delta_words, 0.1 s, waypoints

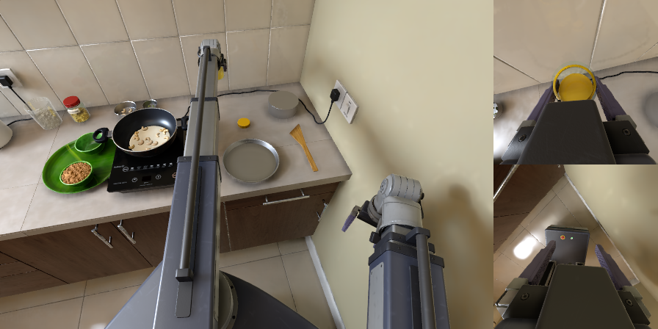R 327 693 291, 0 100 0, 83 0 -55, 80. L -137 633 1057, -3 74 67, 100 0 5, 67. Camera 1653, 0 78 62, 100 0 0

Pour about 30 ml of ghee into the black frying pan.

R left 1 up 1 tipaway 0 L left 6 near 4 tipaway 0 close 10
